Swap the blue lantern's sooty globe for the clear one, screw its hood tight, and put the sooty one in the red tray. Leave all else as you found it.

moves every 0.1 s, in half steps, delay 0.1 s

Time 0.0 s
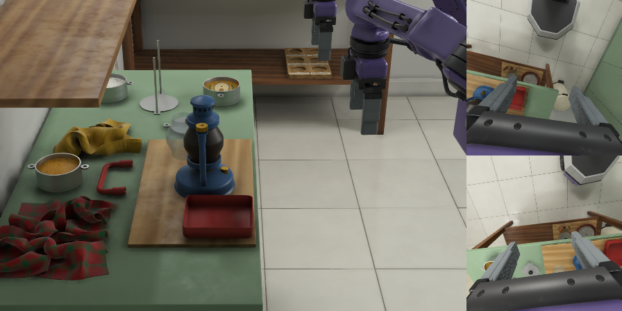C529 R551677691500600500506500400094e590590623 L558664572500600500506500400094e583603492

hold
B505500500
B518500500
B534500500
B546500500
B550500500
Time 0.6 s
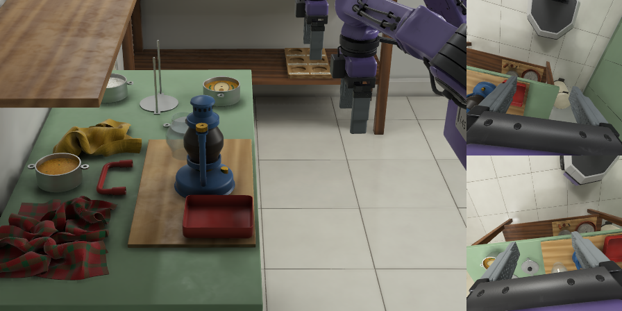C529 R544677690499600500506500400094e583590623 L551663571499600500506500400094e576603491

B545500500
B533500500
B516500500
hold
hold
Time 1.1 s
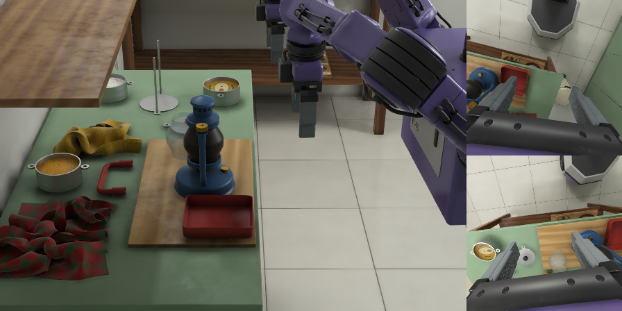C529 R524678689501600500506500400094e563591621 L531664570501600500506500400094e557603490

hold
hold
hold
hold
hold
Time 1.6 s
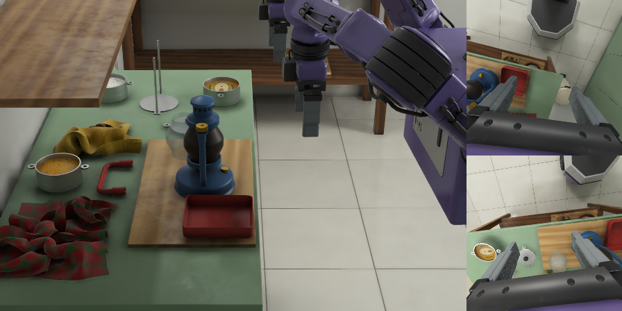C529 R525677689500600500506500400094e564590621 L532664570500600500506500400094e557603490

hold
hold
hold
R483500478500512500500 L513500501
R466498451500528500500 L527500501
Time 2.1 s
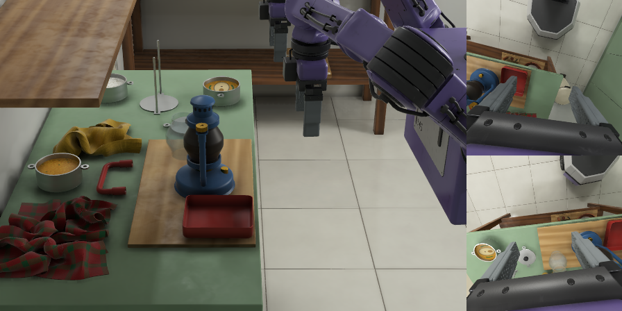C529 R525677689500600500505500400094e564590621 L532664570500600500506500400094e557603490

R447498418500544500500 L527500501
R434498398500554500500e504512447 L515500497
R424498387500560500500e518500465
R420498385500564500500e525490486
R420498387500564500500e521488499
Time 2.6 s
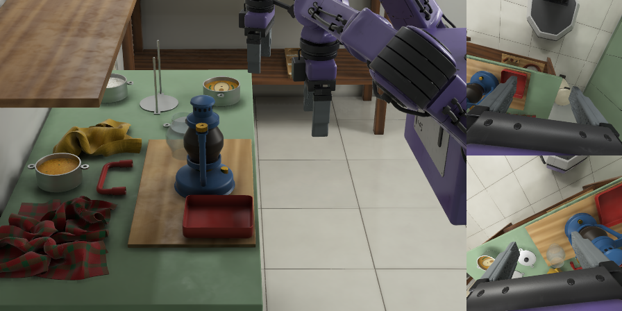C529 R512677669500600501469501405094e564593612 L536664570500600500506500400094e558603490

R425496391498562501500e511492502
R435496407498552501500e503496505
R449498426498540501500e500498504
R470498457498522501500
R488500482498510501500
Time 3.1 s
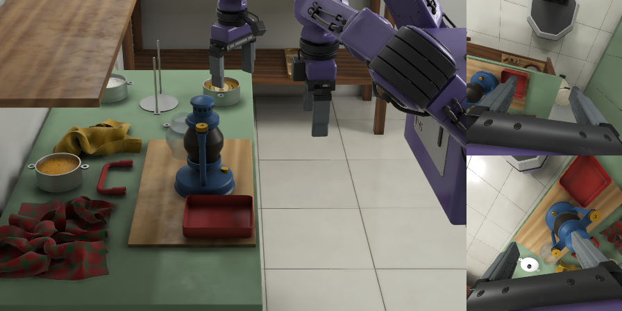C529 R498677648501600501434501425094e566591611 L536664570500600500506500400094e558603490

hold
R500500500
hold
R497496499500504500500
R493488493500526500500e507492510
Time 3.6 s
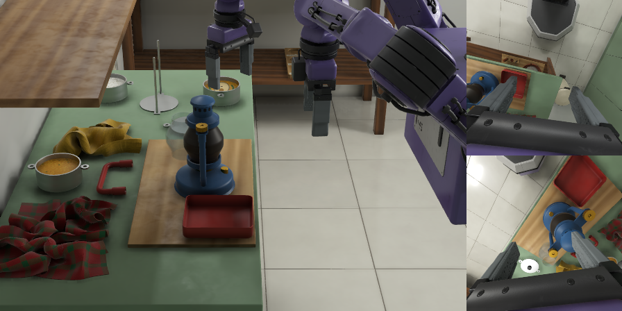C529 R497677647501600500432500427094e566591611 L536664570500600500506500400094e558603490

R486480483500552500493e510488522
R477480465501580502500e508490523
R468486451500600500479e498498516
R460490442500612500500e489504509
R456496440500616500480e483508506
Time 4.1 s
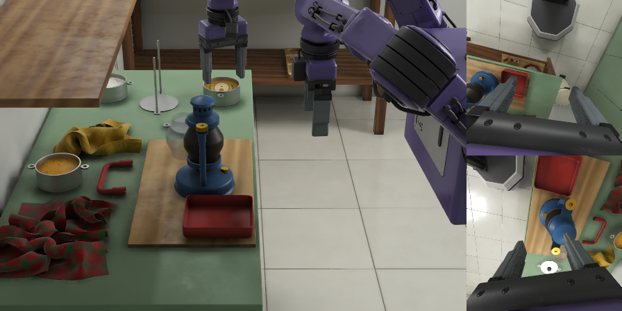C529 R492673641500600500405500470068e567590615 L536664571500600500506500400094e558603490

R456504440501618502500e479510504
R460512442501618502485e476514504
R464524447499616503500e473518499
R470536453498612501500e470524484
R479540468498598501500
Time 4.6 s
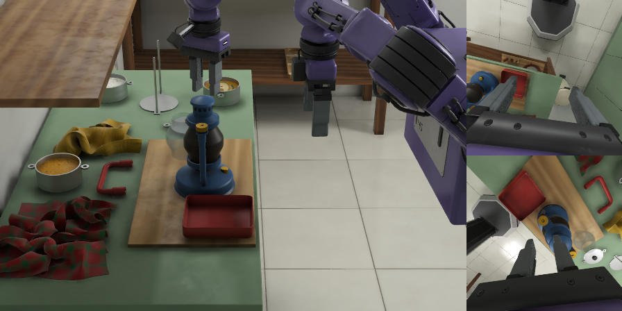C529 R483676628500600500417500556033e562593615 L536664570500600500506500400094e558603490

R488538482500576500500
R496526493500546500500
hold
hold
hold
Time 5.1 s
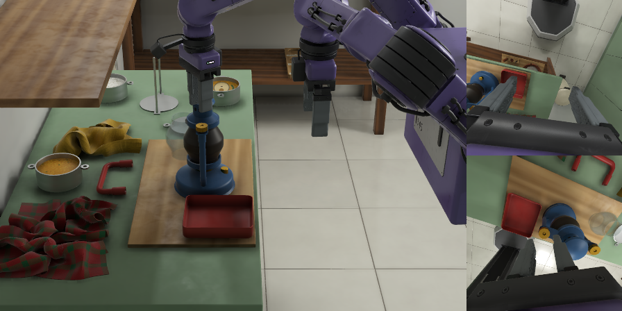C529 R481682625501600500450500586033e558597611 L536664570500600500506500400094e558603490

hold
R500522500
R500546500
R500562500
R500560500
R500548500
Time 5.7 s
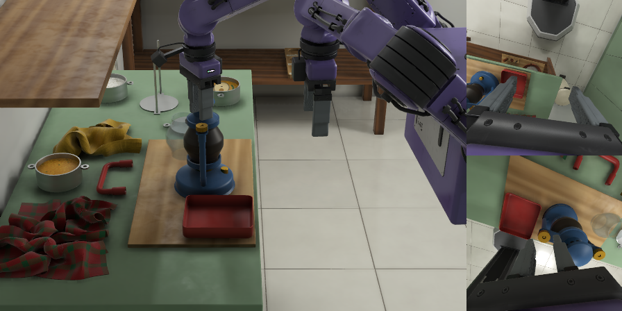C529 R481688625501600500449500586033e556599611 L536664570500600500506500400094e558603490

R500536500e489508505
R500520500e495504508
hold
hold
hold
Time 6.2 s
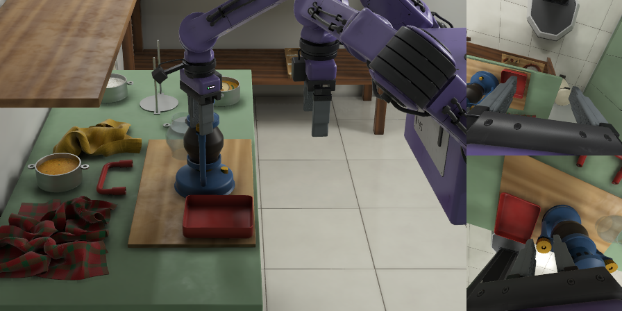C529 R481696625501600500449500586033e553601611 L536664570500600500506500400094e558603490

R502500499500500500467
hold
hold
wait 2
R500504500
R500508500500496500500
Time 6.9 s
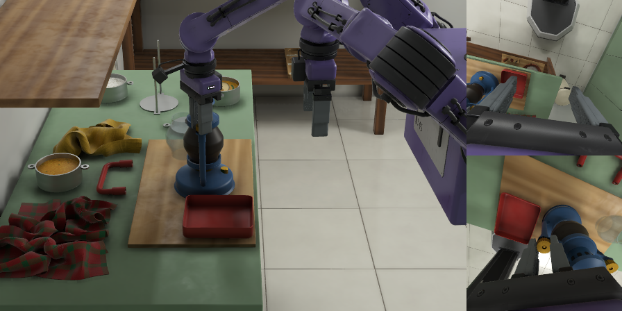C529 R481696625500600500449500586023e553601611 L536664570500600500506500400094e558603490

R500508500500474500500
R500508500500452500500
R500508500500454500500
hold
hold
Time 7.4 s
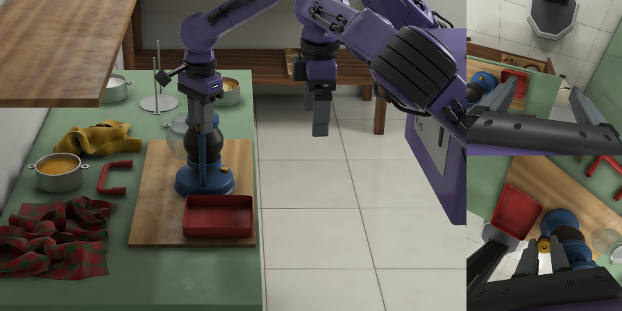C529 R481696625500600500431500573023e553600613 L536664570500600500506500400094e558603490

hold
R500508500500452500500
R501508502500404500500
R501506502500370500500
R501506502500362500500
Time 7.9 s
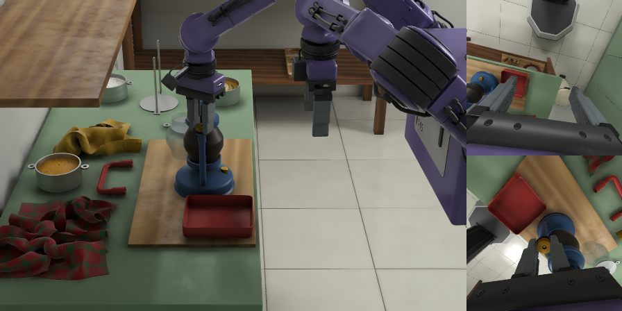C529 R481696625500600500415500553023e553600616 L536664570500600500506500400094e558603490

R500506500499360498500
R500506500499360498500
R498506501499360498500
R498506501499360498500
R498504501499360498500
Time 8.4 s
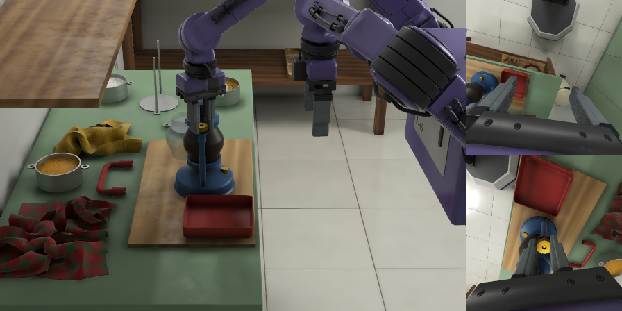C529 R481696625500600501418500442023e553598628 L536664570500600500506500400094e558603490

R498504501499362498500
R498504501499362498500e494514571
R498504501499360498500
R498504501500360500500
R498502501500360500500
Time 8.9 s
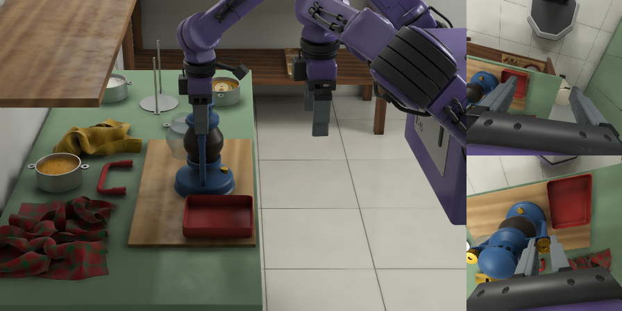C529 R481696625500600500511500401023e552600642 L536664570500600500506500400094e558603490

R498502501500360500500
R500502500500360500500e492534565
R499502498500360500500
R499502498499360498500
R499502498499362498500
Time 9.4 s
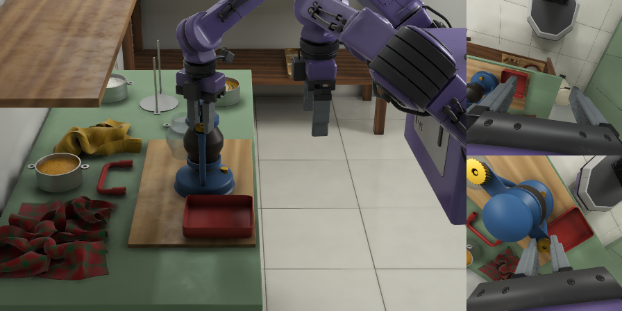C529 R481696625500600501593500462023e551606656 L536664571500600500506500400094e558603490

R500500500499362498500
R500500500499360498500
R500500500499360498500e493546545
R500500500499362498500
R500500500499370498500
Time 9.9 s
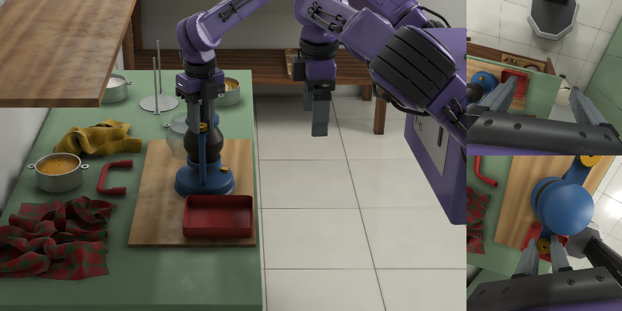C529 R481696625500600501577500564023e549614666 L536664570500600500506500400094e558603490

R500500500500410500500
R500500500500454500500
hold
hold
hold
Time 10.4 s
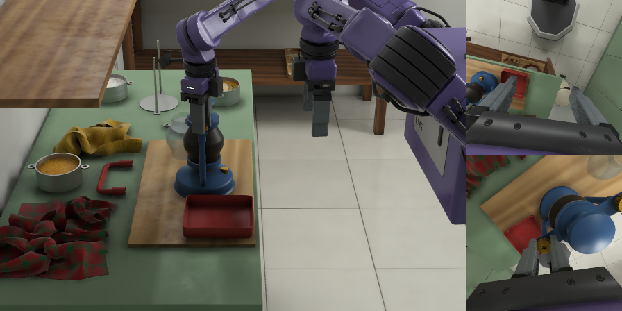C529 R481696625500600500536500593023e549619670 L536664570500600500506500400094e558603490

R500500500500502500510
R500500500500502500509
hold
hold
R500500500500508500500
R500500500500548500500
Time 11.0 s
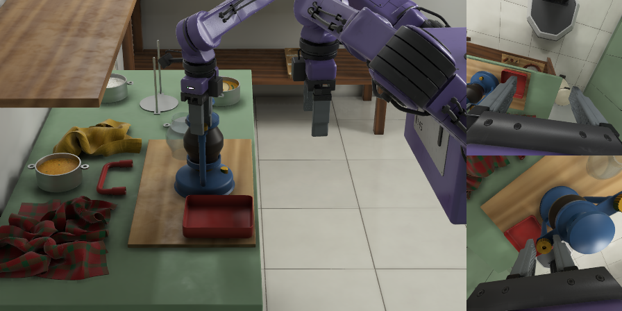C529 R481696625500600500537500593032e549619670 L536664571500600500506500400094e558603490

R500500500500596500500e505476482
R502498499500632500500
R502498499500642500500
R500498500500644500500
R500500500500644500500e506460458
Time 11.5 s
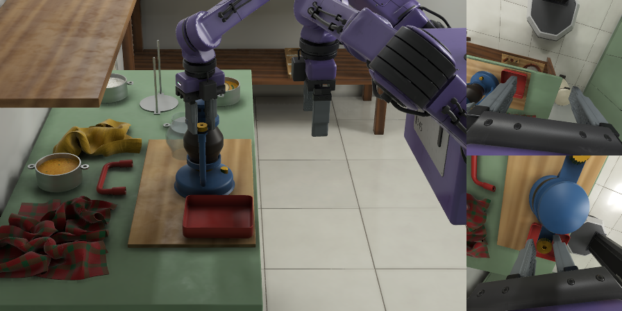C529 R481696625500600500593500538032e550614665 L536664571500600500506500400094e558603490

R500500500500646500500
R500500500500644500500
R500498500500644500500e506464446
R500498500500644500500
R500498500500644500500
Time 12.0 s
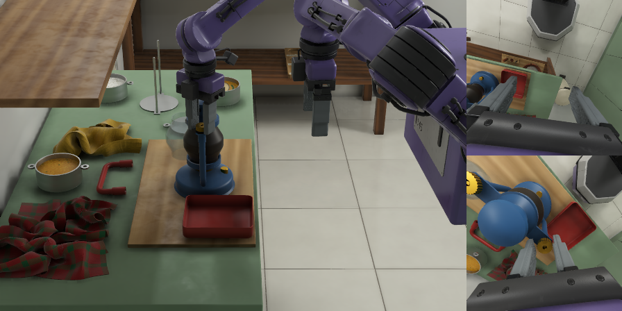C529 R481696625500600500574500433032e551605654 L536664570500600500506500400094e558603490

R500500500500644500500
R500500500500644500500
R500500500500644500500e505484437
R500500500500644500500
R500500500499644498500
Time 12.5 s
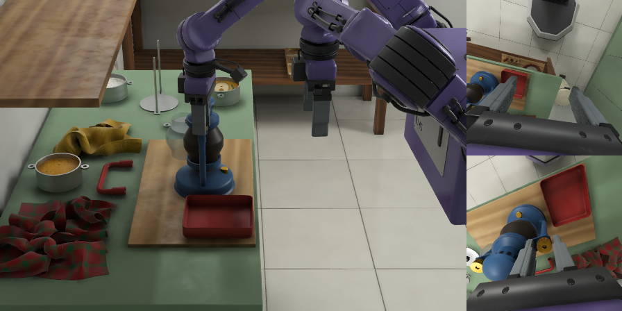C529 R481696625500600500483500402032e552599640 L536664570500600500506500400094e558603490

R500500500499644498500
R500500500500644500500
R502500499500644500500
R502500499500644500500
R500498500500644500500
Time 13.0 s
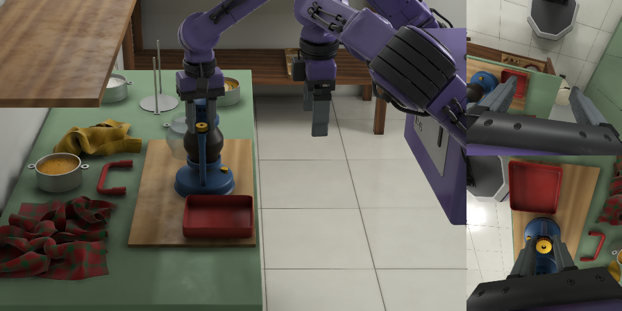C529 R481696625500600500401500484032e553598625 L536664570500600500506500400094e558603490

R500500500500636500500
R500500500500594500500
R500500500500546500467
hold
hold
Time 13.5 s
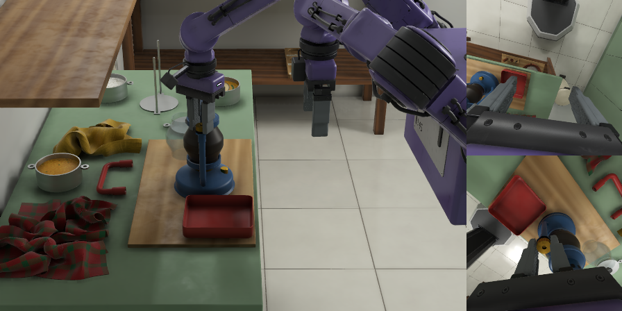C529 R481696625500600500417500556023e554599615 L536664570500600500506500400094e558603490

hold
R500500500500492500500
R501500502500450500500
R501500502500402500500
R501500502500368500500
R501500502500358500500e498490563
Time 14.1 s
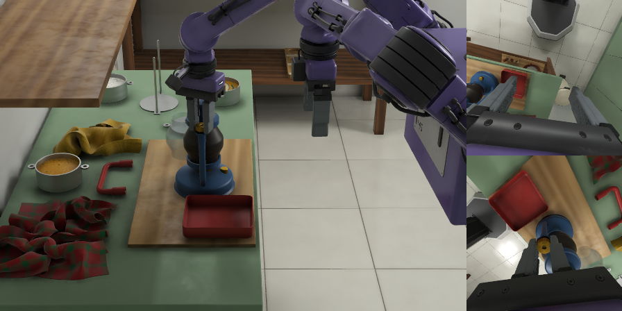C529 R481696625500600500405500532023e553599618 L536664570500600500506500400094e558603490

R500500500500356500500
R500500500500356500500
R500500500499356498500
R500500500499356498500
R500500500499356498500
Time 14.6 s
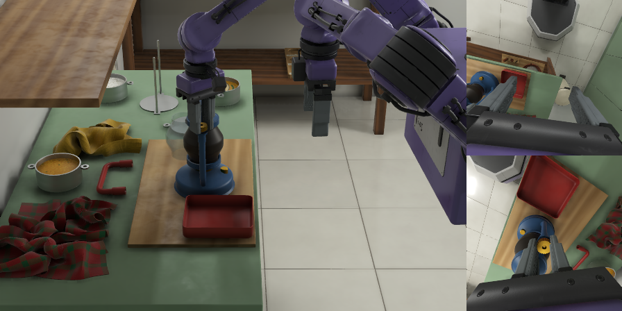C529 R481696625500600500429500430023e553598631 L536664570500600500506500400094e558603490

R500500500500356500500
R500500500500356500500e495520573
R500500500500356500500
R500500500499356498500
R500500500499356498500
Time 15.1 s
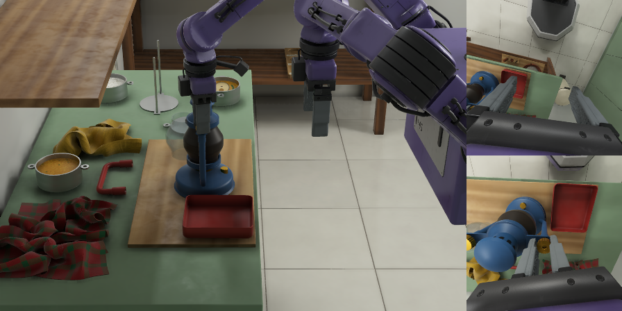C529 R481696625500600501532501405023e552601647 L536664570500600500506500400094e558603490

R500500500499356498500
R500500500499356498500
R500500500499356498500e492542558
R500500500499356498500
R500500500499356498500
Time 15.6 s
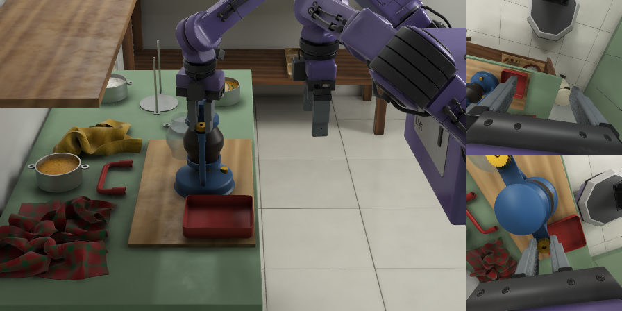C529 R481696625500600501599500488023e550608659 L536664570500600500506500400094e558603490

R500500500499356498500
R500500500500354500500e494546539
R500498500500364500500
R500498500500406500500
R500500500500454500500
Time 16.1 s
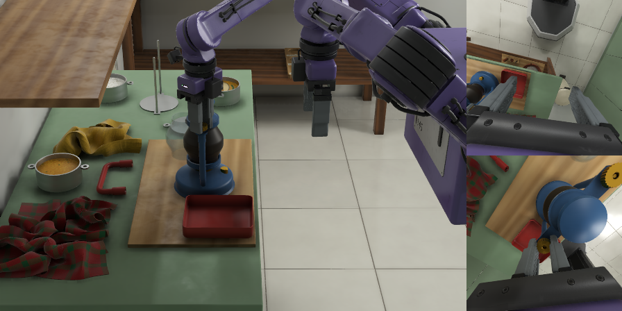C529 R481696625500600500555500584023e549618669 L536664570500600500506500400094e558603490

R502500499500486500500
hold
hold
hold
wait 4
R502498499500500500510
